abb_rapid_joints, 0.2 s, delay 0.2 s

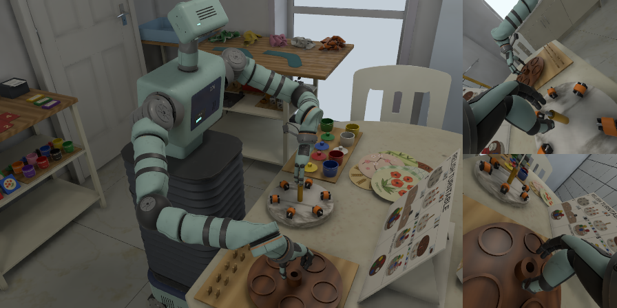R joints 45 59 -27 74 118 -80 -31, 569 -343 823, 0 1 -100, 50 86 1, 52, tips 13 7 105, 20 72 105, 6 72 105. L joints 63 35 -50 105 91 -80 17, 461 -14 866, 0 0 -100, -23 97 0, 29, tips 12 -17 104, 20 -58 105, 5 -59 105. Torso joints 203. Base. Camera 819 -1021 1637, -44 72 -53, 87 48 -7
T_ROB_R: MoveAbsJ [45.1,59.5,-27.0,73.8,117.7,-80.0,-30.7], vmax, fine, tool0;
T_ROB_R: g_MoveTo 52.2;
T_ROB_R: Set_thumb [13.0,6.9,104.5];
T_ROB_R: Set_index [20.0,71.7,105.3];
T_ROB_R: Set_middle [5.5,71.7,105.1];
T_ROB_L: MoveAbsJ [62.6,35.0,-49.8,105.3,90.5,-80.4,17.2], vmax, fine, tool0;
T_ROB_L: g_MoveTo 29.2;
T_ROB_L: Set_thumb [12.2,-16.7,104.5];
T_ROB_L: Set_index [20.1,-58.4,104.8];
T_ROB_L: Set_middle [5.0,-58.7,105.1];
Set_torso [202.7];
Set_base [0.0,0.0,0.0];

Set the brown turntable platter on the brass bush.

T_ROB_R: MoveAbsJ [45.1,59.5,-27.0,73.8,117.6,-80.0,-30.6], vmax, fine, tool0;
T_ROB_R: g_MoveTo 52.0;
T_ROB_R: Set_thumb [12.9,7.1,104.5];
T_ROB_R: Set_index [20.0,71.5,105.4];
T_ROB_R: Set_middle [5.5,71.4,105.1];
T_ROB_L: MoveAbsJ [56.3,49.8,-44.6,117.8,97.6,-79.7,14.5], vmax, fine, tool0;
T_ROB_L: g_MoveTo 31.9;
T_ROB_L: Set_thumb [12.3,-17.1,104.5];
T_ROB_L: Set_index [20.1,-61.5,104.8];
T_ROB_L: Set_middle [4.9,-61.0,105.1];
Set_base [-0.1,0.1,0.0];
